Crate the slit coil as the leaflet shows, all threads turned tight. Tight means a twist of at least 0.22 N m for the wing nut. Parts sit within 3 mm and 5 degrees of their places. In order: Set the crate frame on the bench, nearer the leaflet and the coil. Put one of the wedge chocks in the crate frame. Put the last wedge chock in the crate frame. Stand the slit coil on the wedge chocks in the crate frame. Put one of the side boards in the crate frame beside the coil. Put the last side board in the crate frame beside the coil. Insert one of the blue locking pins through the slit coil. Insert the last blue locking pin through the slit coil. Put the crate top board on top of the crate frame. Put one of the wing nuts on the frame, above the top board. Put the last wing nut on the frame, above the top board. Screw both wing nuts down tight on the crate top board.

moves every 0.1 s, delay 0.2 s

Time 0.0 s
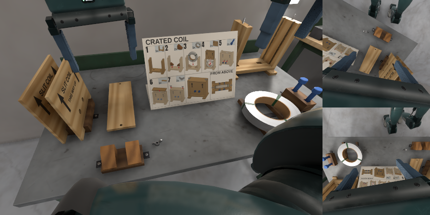C546 R562532329500600500409501458110e610491272 L470542322500600500410500457110e417499271 E476547

hold
R500498500 L500498500
R500494500e500494500 L500494500e500494500
R500488500e500487500 L500487500e500487500
R500482500e500481500 L500481500e500481500
R500477500e500479500 L500477500e500478500
R500472500e499476500 L500473500e501476499
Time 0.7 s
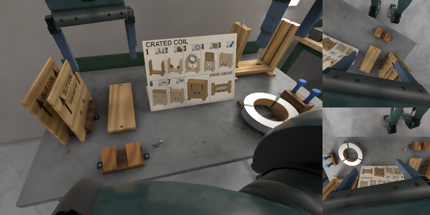C546 R562531329500600500409501458110e610490272 L470541322500600500410500457110e417499271 E476547

R500475500e499477500 L500475500e501477500
R500478500e500478500 L500478500e500479500
R500480500e500479500 L500480500e500479500
R500480500e500479500 L500480500e500479500
R500479500e500479500 L500479500e500479500
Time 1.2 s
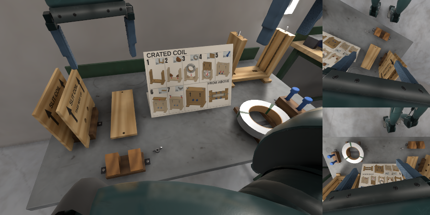C546 R562530329500600500409501458110e610491272 L470540322500600500410500457110e417500271 E476547

R500479500e500479500 L500479500e500479500
R500479500e500479500 L500479500e500479500
R500480500e500479500 L500480500e500479500
R500479500e500479500 L500479500e500479500
R500479500e500479500 L500479500e500479500
